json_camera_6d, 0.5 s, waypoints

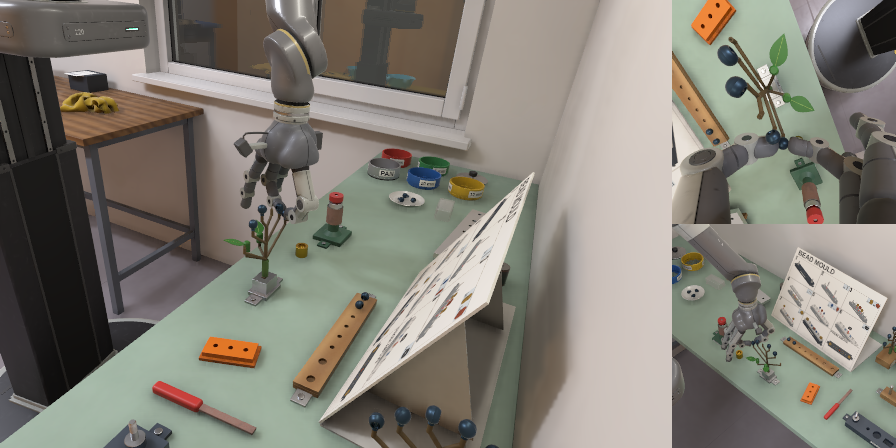R -94 -16 807, -11 90 42, -61 -40 69, 10, tips 0 -19 157, 30 94 176, 0 14 160, -30 95 176. Camera 494, 9 -88 -46
{"arm": {"position": [-0.094, -0.016, 0.807], "rotation": [-0.784, 0.183, -0.592, -0.611, -0.396, 0.686], "gripper": 0.010, "thumb": [0.000, -0.019, 0.157], "index": [0.030, 0.094, 0.176], "middle": [0.000, 0.014, 0.160], "ring": [-0.030, 0.095, 0.176]}}

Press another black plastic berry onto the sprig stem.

{"arm": {"position": [-0.082, -0.031, 0.799], "rotation": [-0.783, 0.184, -0.594, -0.612, -0.397, 0.684], "gripper": 0.019, "thumb": [0.000, -0.023, 0.157], "index": [0.030, 0.107, 0.170], "middle": [0.000, 0.020, 0.160], "ring": [-0.030, 0.108, 0.169]}}
